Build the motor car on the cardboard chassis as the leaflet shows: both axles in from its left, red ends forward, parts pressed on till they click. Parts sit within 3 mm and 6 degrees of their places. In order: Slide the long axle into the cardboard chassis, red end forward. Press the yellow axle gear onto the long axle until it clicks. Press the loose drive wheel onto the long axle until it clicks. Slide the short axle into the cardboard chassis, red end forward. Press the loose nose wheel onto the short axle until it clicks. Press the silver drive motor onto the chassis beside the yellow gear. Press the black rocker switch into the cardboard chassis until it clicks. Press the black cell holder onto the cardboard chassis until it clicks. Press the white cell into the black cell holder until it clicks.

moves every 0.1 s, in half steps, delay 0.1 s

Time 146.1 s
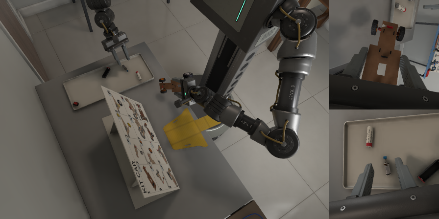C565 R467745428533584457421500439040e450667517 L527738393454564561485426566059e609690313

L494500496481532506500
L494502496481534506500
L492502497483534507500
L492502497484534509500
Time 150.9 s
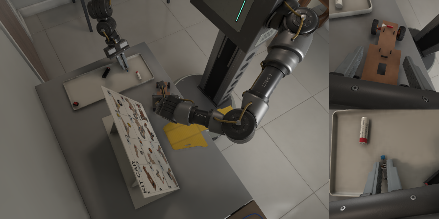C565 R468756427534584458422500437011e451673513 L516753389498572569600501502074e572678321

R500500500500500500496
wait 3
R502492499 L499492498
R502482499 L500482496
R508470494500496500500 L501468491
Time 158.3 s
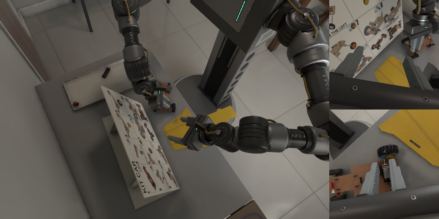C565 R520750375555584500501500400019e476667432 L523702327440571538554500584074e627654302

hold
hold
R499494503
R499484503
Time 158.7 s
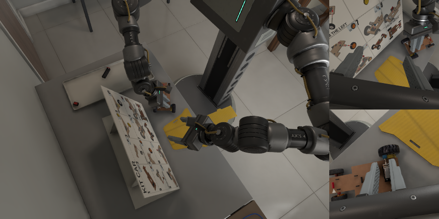C565 R520750375555584500501500400019e476667432 L523703327440571538554500584074e627654302

R491470504500502500500
R483458507500508500500
R471454519500516500500
R462458529501526502507
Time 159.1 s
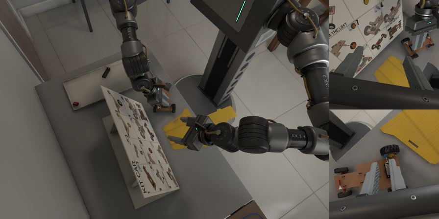C565 R519744376554584499499500400019e473664435 L523703327440571538554500584074e627654302

R454464535500532500500
R450470535498536501516
R443476531498538501500
R439478526500540500500
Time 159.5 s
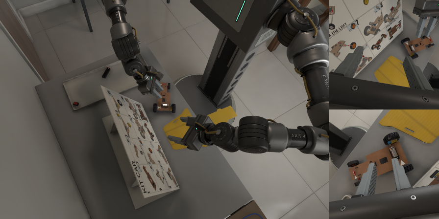C565 R510737382552584487478499403035e461662450 L523702327440571538554500584074e627654302

R434482519502540499500
R428484515500540500500
R426488510500538500500
R421492508500538500500
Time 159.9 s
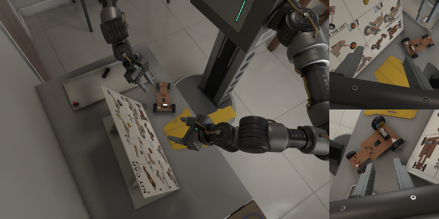C565 R497733387546585473451499413035e453663465 L523703327440571538554500584074e627654302

R418494502500538500500
R416498501500538500500
R414500497500538500500
R411502495500540500500
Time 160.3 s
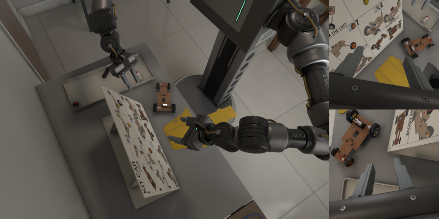C565 R480731388537585462429499429035e450663475 L523703327440571538554500584074e627654302

R411504490500540500500
R410506488500540500500
R411508486498538501500
R411510486498538501500
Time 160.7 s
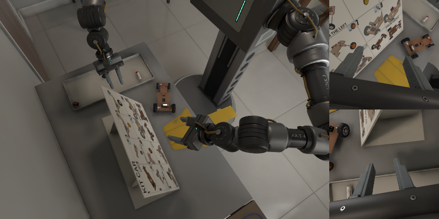C565 R462732387526584453412500452035e449663480 L523703327440571538554500584074e627654302

R413514485500540500500
R412516483500540500500
R416518481500540500500
R417518479498540501500
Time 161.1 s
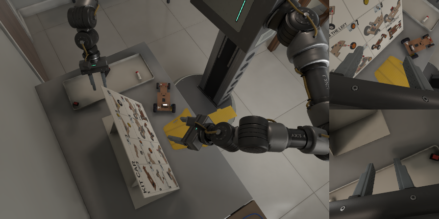C565 R443735384512584447402500478035e449665479 L523702327440571538554500584074e627654302

R421522477498538501500
R421524477501538502500
R426526475501538502500
R435524475501536502500
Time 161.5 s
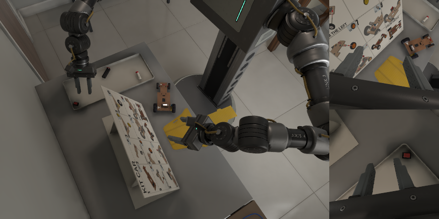C565 R426739380498584446400501505035e452667473 L523702327440571538554500584074e627654302

R451520482500528500500
R466512486498518501500
R483506492499510503500
hold
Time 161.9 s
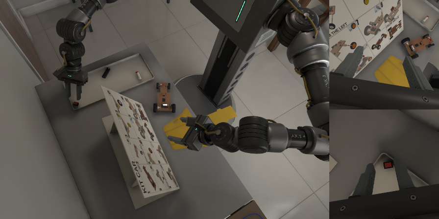C565 R415743376487584447403501525035e455669464 L523703327440571538554500584074e627654302

hold
hold
R499504498500500500494
R498508496500498500485
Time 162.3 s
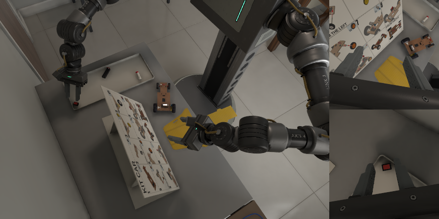C565 R415744376485584448404500527035e455669464 L523703327440571538554500584074e627654302

R499514494
R499516494
R500520496
R499520498
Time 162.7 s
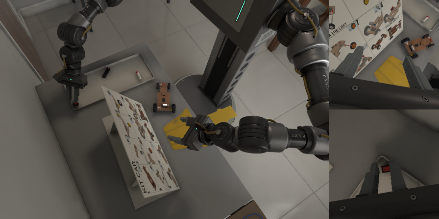C565 R414747375486584447403500526020e457671461 L523703327440571538554500584074e627654302

R500520500
R500518500
R500518500
R500516500
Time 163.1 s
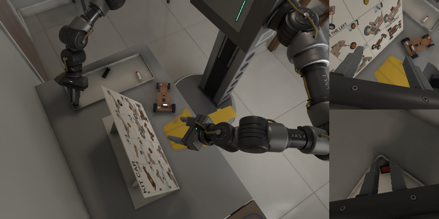C565 R414751374486584448403500526020e459673459 L523703327440571538554500584074e627654302

R500514500
R500512500
R500508500
R500506500
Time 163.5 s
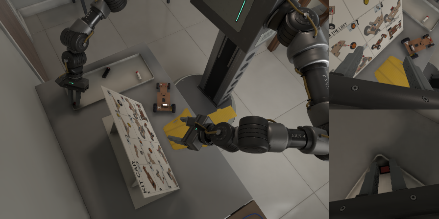C565 R414754374486584448403500526020e460674458 L523703327440571538554500584074e627654302

hold
hold
hold
R501500502499500498489
hold
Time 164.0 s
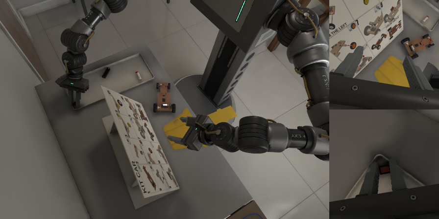C565 R414754374486584448403500526020e460675457 L523703327440571538554500584074e627654302

R500500500
hold
hold
hold
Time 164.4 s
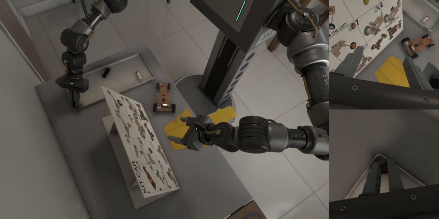C565 R414754374486584447403501526014e460675457 L523703327440571538554500584074e627654302

R500498500500500500495
hold
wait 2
R501492502
R503482501
